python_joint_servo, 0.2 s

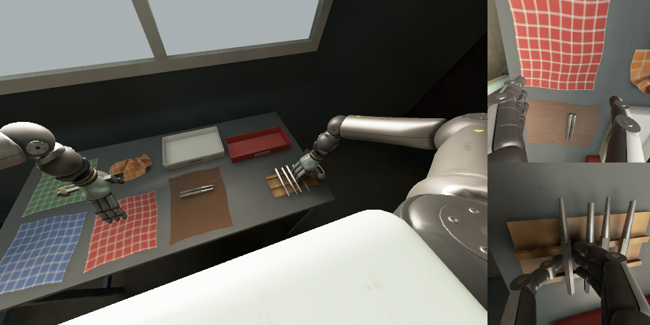R joints 75 71 -106 93 -55 4 21, 441 -425 850, 0 20 -98, -1 98 20, 18, tips 0 -19 145, 23 17 146, 0 17 146, -23 18 146. L joints 109 54 -126 106 -67 5 -41, 498 339 987, 1 0 -100, 100 0 1, 126, tips 0 76 145, 23 -74 147, 0 -74 147, -23 -74 147. Torso joints 831. Base. Head -18 54. Camera 124 -23 1548, 56 -18 -81, -31 -95 0
right.servo_j([1.309, 1.242, -1.855, 1.627, -0.967, 0.075, 0.359])
right.gripper.move(0.018)
right.move_thumb(0.000, -0.019, 0.145)
right.move_index(0.023, 0.017, 0.146)
right.move_middle(0.000, 0.017, 0.146)
right.move_ring(-0.023, 0.018, 0.146)
left.servo_j([1.911, 0.947, -2.206, 1.849, -1.174, 0.085, -0.712])
left.gripper.move(0.126)
left.move_thumb(0.000, 0.076, 0.145)
left.move_index(0.023, -0.074, 0.147)
left.move_middle(0.000, -0.074, 0.147)
left.move_ring(-0.023, -0.074, 0.147)
torso.move(0.831)
base.move(0.000, 0.000, 0.000)
head.move(-0.315, 0.941)

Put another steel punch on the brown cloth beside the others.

right.servo_j([1.309, 1.242, -1.855, 1.627, -0.967, 0.074, 0.359])
right.gripper.move(0.014)
right.move_thumb(0.000, -0.016, 0.145)
right.move_index(0.023, 0.013, 0.146)
right.move_middle(0.000, 0.014, 0.146)
right.move_ring(-0.023, 0.014, 0.146)
